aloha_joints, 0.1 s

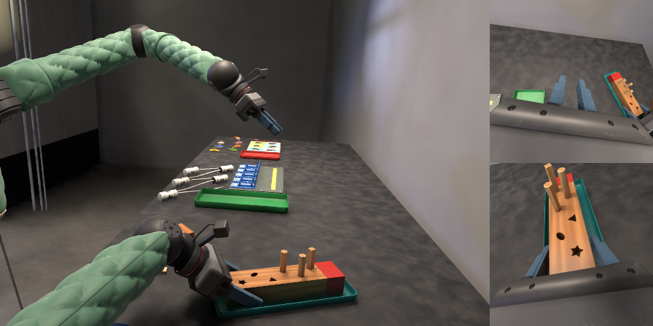R joints 52 55 -67 125 -162 65 65, 761 -198 20, 81 14 -57, 17 -99 0, 73. L joints 122 46 -120 112 -114 41 -121, 863 155 278, 70 -29 -65, -38 -93 1, 23. Torso joints 624. Camera 675 -818 437, 10 96 -25, 99 -10 4
[2.136, 0.806, -2.101, 1.954, -1.988, 0.718, -2.108, 0.21, 0.900, 0.957, -1.176, 2.186, -2.823, 1.133, 1.142, 0.66, 0.624]

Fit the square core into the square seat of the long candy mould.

[2.137, 0.806, -2.101, 1.955, -1.988, 0.718, -2.108, 0.21, 0.901, 0.955, -1.176, 2.184, -2.822, 1.134, 1.141, 0.66, 0.624]
